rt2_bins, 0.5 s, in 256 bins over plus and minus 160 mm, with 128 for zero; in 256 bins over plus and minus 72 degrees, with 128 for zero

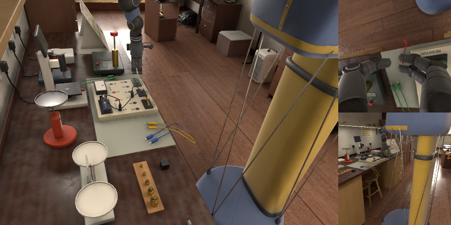R 565 -460 827, -8 -15 -99, 18 97 -16, 15, tips 0 -20 158, 15 18 160, -15 18 160. Base. Camera 733 730 1431, -24 -77 -59, -97 23 9

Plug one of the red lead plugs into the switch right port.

0 127 130 127 135 118 45 228 128 128 128 128 128 128 128 128 128 128 128 128
